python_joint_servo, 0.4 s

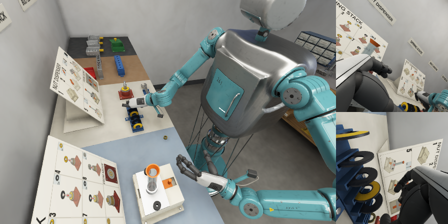R joints 37 13 -50 95 -33 -98 28, 536 -204 68, 13 -70 -70, 98 -1 20, 33, tips 15 14 109, 15 80 110, 6 43 74. L joints -1 68 -31 106 17 38 112, 394 224 155, 3 -100 -6, -98 -2 -21, 96, tips 15 12 123, 21 -106 124, 4 -106 125. Torso joints 346. Base. Camera 631 441 641, -32 -65 -69, -93 36 10
right.servo_j([0.639, 0.222, -0.880, 1.650, -0.571, -1.705, 0.480])
right.gripper.move(0.033)
right.move_thumb(0.015, 0.014, 0.109)
right.move_index(0.015, 0.080, 0.110)
right.move_middle(0.006, 0.043, 0.074)
left.servo_j([-0.013, 1.193, -0.541, 1.854, 0.299, 0.658, 1.955])
left.gripper.move(0.096)
left.move_thumb(0.015, 0.012, 0.123)
left.move_index(0.021, -0.106, 0.124)
left.move_middle(0.004, -0.106, 0.125)
torso.move(0.346)
base.move(0.000, 0.000, 0.000)

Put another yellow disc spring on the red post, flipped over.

right.servo_j([0.621, 0.220, -0.891, 1.613, -0.585, -1.670, 0.510])
right.gripper.move(0.032)
right.move_thumb(0.015, 0.014, 0.108)
right.move_index(0.015, 0.080, 0.109)
right.move_middle(0.006, 0.044, 0.074)
